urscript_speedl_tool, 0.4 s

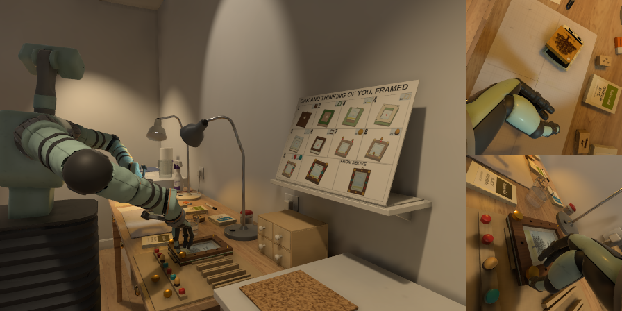R -168 381 922, 0 100 -1, 42 0 91, 29, tips 12 18 105, 18 60 105, 3 60 105. L -357 332 1386, 88 42 23, 47 -85 -24, 13, tips 10 -16 105, 17 -43 105, 3 -42 105. Base. Camera 445, 0 9 100, 100 1 0

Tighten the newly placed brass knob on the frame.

speedl(in_tool([-0.001, 0.001, 0.038, -0.02, 0.01, -0.02]), a=5) # right
rq_move(244) # right
set_thumb([0.000, 0.019, 0.000]) # right
set_index([0.000, -0.016, 0.000]) # right
set_middle([0.000, -0.020, 0.000]) # right
speedl(in_tool([0.000, 0.000, 0.000, 0.00, 0.00, 0.00]), a=5) # left
rq_move(213) # left
set_thumb([0.000, 0.000, 0.000]) # left
set_index([0.000, 0.000, 0.000]) # left
set_middle([0.000, 0.000, 0.000]) # left
set_base([0.000, 0.000, 0.000])
